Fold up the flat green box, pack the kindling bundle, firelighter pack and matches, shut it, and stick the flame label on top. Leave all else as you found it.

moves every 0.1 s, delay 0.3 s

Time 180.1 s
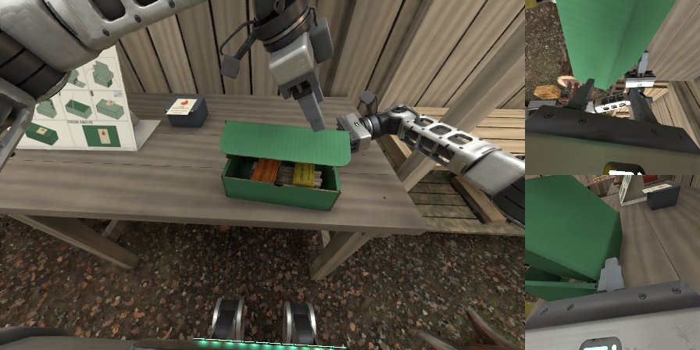C549 R536580350405531494493500600000e603554284 L523538320552585508513483598063e425513304 E503548

L487484488
hold
hold
hold
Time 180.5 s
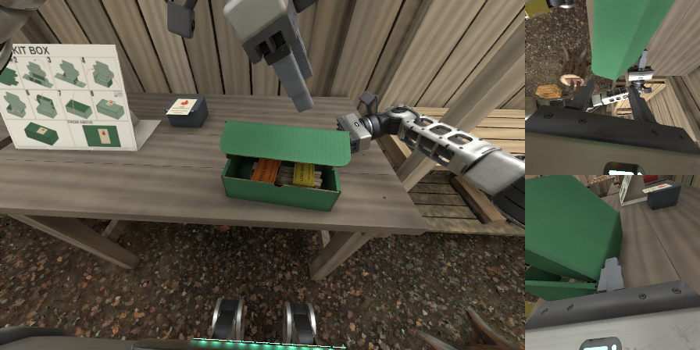C549 R536580350405531494493500600000e603554284 L514526312552585511513479597060e419508301 E503548

hold
R523496501500504500510
R545492500501508499519
R549486494506510498500
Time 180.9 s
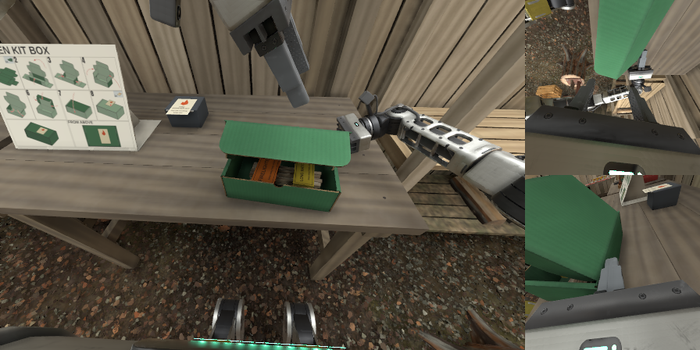C549 R536580350405531493493500600000e603554284 L513526311552585511513480597060e419508301 E503548

R541480488512510497518
R531473481519511495500
R521469474524511493508
R504472466525508492500
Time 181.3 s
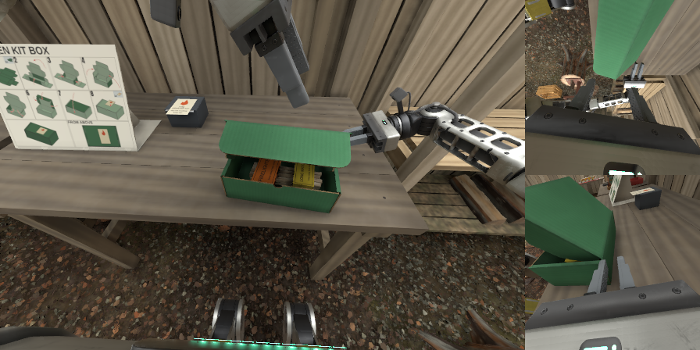C549 R557573347407534513509487599037e616550271 L513526311552585511513480597060e419508301 E503548

R488478460525504492506
R479482458524502492500
R474486460522501493503
R466495476517501495500
